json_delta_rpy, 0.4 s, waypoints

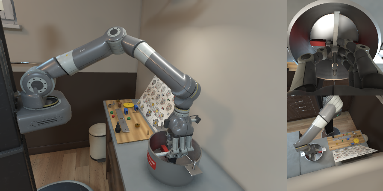R 475 -463 85, -1 -1 -100, -31 -95 1, 23, tips 0 -25 175, 30 13 178, 0 21 177, -30 12 178. Camera 24 -788 525, 58 73 -36, 80 -59 9

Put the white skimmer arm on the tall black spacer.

{"arm": {"position": {"x": 1.6, "y": -1.2, "z": 0.6}, "rotation": {"roll": -0.3, "pitch": -0.1, "yaw": 0.2}, "grip": 0.19, "thumb": {"thumb_x": 0.0, "thumb_y": -4.0, "thumb_z": 0.5}, "index": {"index_x": 0.0, "index_y": 4.1, "index_z": 0.6}, "middle": {"middle_x": 0.0, "middle_y": 4.1, "middle_z": 0.4}, "ring": {"ring_x": 0.0, "ring_y": 4.2, "ring_z": 0.3}}}
